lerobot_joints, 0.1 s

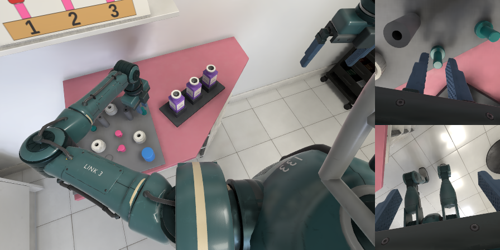R joints 129 38 -100 104 -57 97 -115, 392 -140 357, 0 0 -100, 0 -100 0, 110. L joints 76 68 -90 92 85 -78 88, 455 400 54, 0 -1 -100, 89 -46 0, 26. Torso joints 366. Base. Camera 54 235 705, 44 -2 -90, -4 -100 1
{"right_j1.pos": 128.5, "right_j2.pos": 37.6, "right_j3.pos": -99.7, "right_j4.pos": 103.7, "right_j5.pos": -57.3, "right_j6.pos": 96.8, "right_j7.pos": -114.6, "right_grip.pos": 100, "left_j1.pos": 76.0, "left_j2.pos": 67.8, "left_j3.pos": -89.7, "left_j4.pos": 92.3, "left_j5.pos": 84.6, "left_j6.pos": -77.6, "left_j7.pos": 87.6, "left_grip.pos": 24, "t1.pos": 365.7, "forward.pos": 0.0, "left.pos": 0.0, "turn_left.pos": 0.0}

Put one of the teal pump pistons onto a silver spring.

{"right_j1.pos": 128.5, "right_j2.pos": 37.6, "right_j3.pos": -99.7, "right_j4.pos": 103.8, "right_j5.pos": -57.3, "right_j6.pos": 96.8, "right_j7.pos": -114.5, "right_grip.pos": 100, "left_j1.pos": 74.6, "left_j2.pos": 67.4, "left_j3.pos": -89.8, "left_j4.pos": 91.8, "left_j5.pos": 84.0, "left_j6.pos": -75.9, "left_j7.pos": 87.6, "left_grip.pos": 24, "t1.pos": 366.2, "forward.pos": -0.1, "left.pos": 0.1, "turn_left.pos": 0.0}
